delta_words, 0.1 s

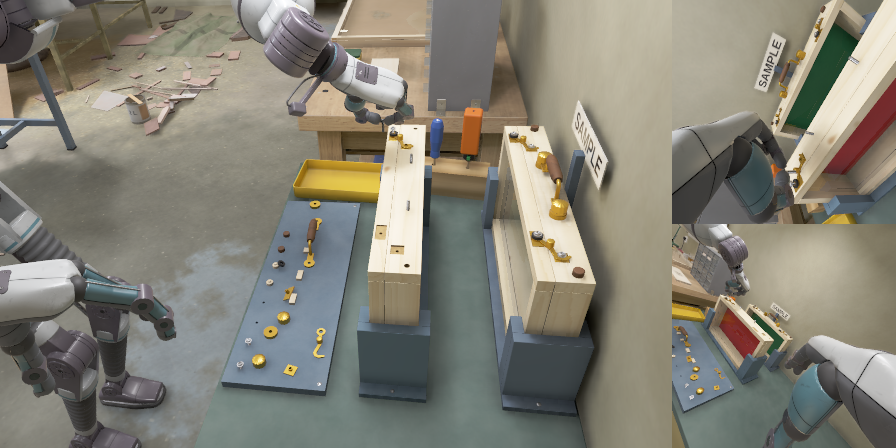R -281 437 360, 27 96 11, 90 -29 33, 119, tips 21 -14 152, 30 130 154, 6 130 155. L 64 475 921, 16 82 55, -98 6 19, 0, tips 24 -43 134, 28 -69 136, 9 -54 83. Base. Camera 783, -4 62 79, 100 6 0

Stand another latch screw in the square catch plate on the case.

R right 0 tipaway 0t500500500 L right 35 down 14 away 4 tipaway 6 ccw 1 tipright 3 open 1t501496499i501504498m500500501 B500500500
